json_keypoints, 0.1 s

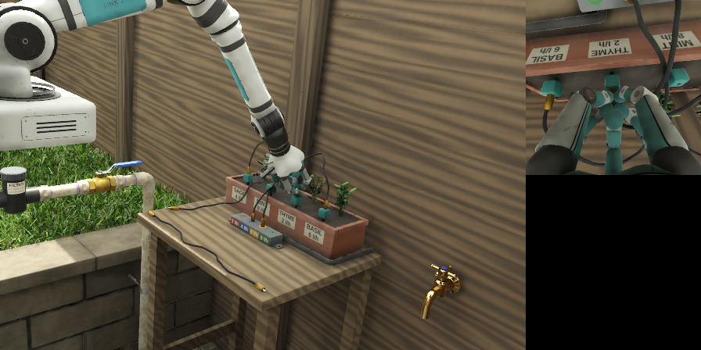R 781 -78 948, 57 0 -82, 71 50 50, 13, tips 0 -12 145, 13 -4 145, 4 9 140, 13 -17 93, -9 0 140. Camera -269 -1042 1432, 65 69 -31, 75 -66 10
{"arm": {"points": [712.5, -78.0, 1046.1, 769.6, -86.2, 939.7, 792.7, -69.8, 955.8], "thumb": [0.0, -12.2, 145.4], "index": [12.9, -4.4, 144.9], "middle": [3.7, 9.0, 139.5], "ring": [12.8, -16.6, 93.3], "little": [-9.1, 0.3, 139.9]}}

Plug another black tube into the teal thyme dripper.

{"arm": {"points": [713.1, -77.4, 1046.0, 769.0, -86.5, 938.7, 794.6, -68.4, 956.6], "thumb": [0.0, -14.6, 146.9], "index": [13.0, -4.5, 146.7], "middle": [-8.7, -9.1, 123.7], "ring": [12.6, -17.1, 94.0], "little": [11.9, 3.8, 125.1]}}
